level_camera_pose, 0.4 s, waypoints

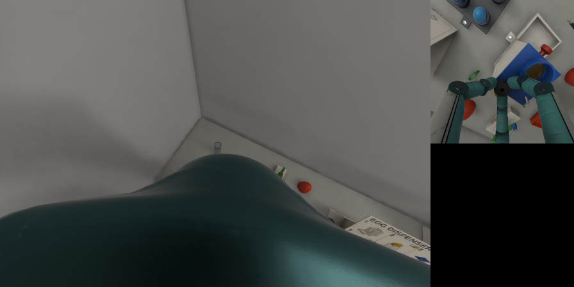R 436 812 -69, 0 100 0, -94 0 33, 20, tips 0 -18 151, 16 9 151, -16 9 151. Base. Camera 962, 0 91 42, 100 0 0
R609703233500600500406500533020t500500500i500500500m500500500 B500500500

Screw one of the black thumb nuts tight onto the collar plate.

R609705233506600499413506549005t500519490i476486485m524486485
